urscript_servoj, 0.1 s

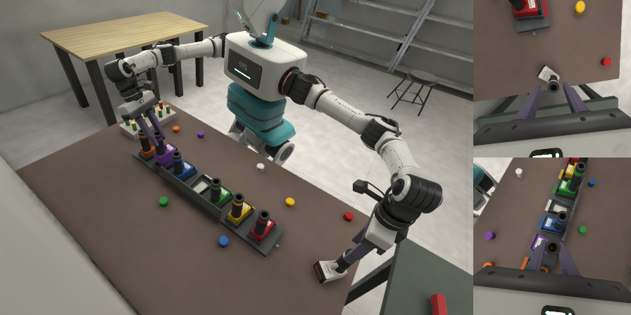R joints 89 7 -74 49 -76 94 -72, 547 16 165, -19 38 -90, 90 44 -1, 32. L joints 101 90 -85 63 -97 105 -106, 318 702 163, 0 -1 -100, -98 -21 0, 56. Torso joints 299. Base. Camera 779 674 747, -50 -51 -70, -77 63 9
servoj([1.5567, 0.1222, -1.2954, 0.8525, -1.3342, 1.6460, -1.2543]) # right
rq_move(191) # right
servoj([1.7620, 1.5666, -1.4787, 1.0944, -1.6909, 1.8297, -1.8422]) # left
rq_move(143) # left
set_torso([0.299])
set_base([0.000, 0.000, 0.0000])

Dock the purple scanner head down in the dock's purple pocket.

servoj([1.5520, 0.1136, -1.3003, 0.8407, -1.3384, 1.6526, -1.3034]) # right
rq_move(211) # right
servoj([1.7563, 1.5696, -1.4777, 1.0793, -1.6992, 1.8173, -1.8181]) # left
set_base([0.000, 0.000, -0.0001])
